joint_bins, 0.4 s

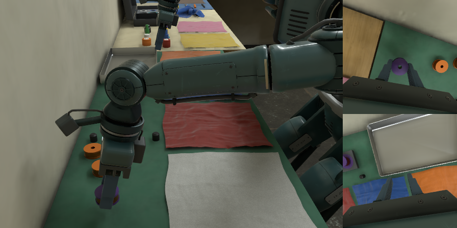R joints 90 62 -84 111 -99 86 -131, 477 -280 113, 25 0 -97, 1 -100 0, 40. L joints 97 58 -106 72 -88 67 -161, 574 441 51, 25 2 -97, 9 -100 0, 40. Torso joints 268. Base. Camera 476 939 449, -3 -89 -45, -100 4 -1

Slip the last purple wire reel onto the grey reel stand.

128 128 128 128 128 128 128 93 143 122 135 145 125 149 148 69 128 128 128 128
